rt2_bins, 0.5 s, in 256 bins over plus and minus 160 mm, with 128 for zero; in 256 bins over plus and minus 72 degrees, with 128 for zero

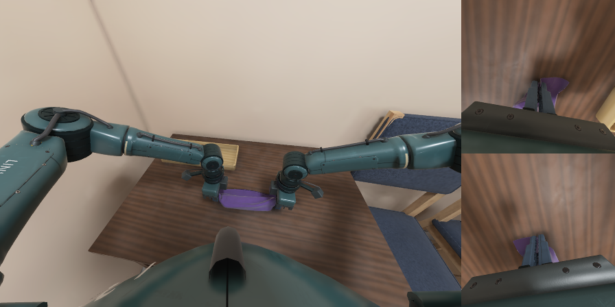R 384 -176 814, 0 0 -100, -98 21 0, 4. L 419 50 814, -1 0 -100, 98 -19 -1, 5. Base. Camera 112 -1 1328, 73 -1 -69, -1 -100 0

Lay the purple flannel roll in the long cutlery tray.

0 128 129 154 128 128 128 246 128 128 154 128 128 128 246 128 128 128
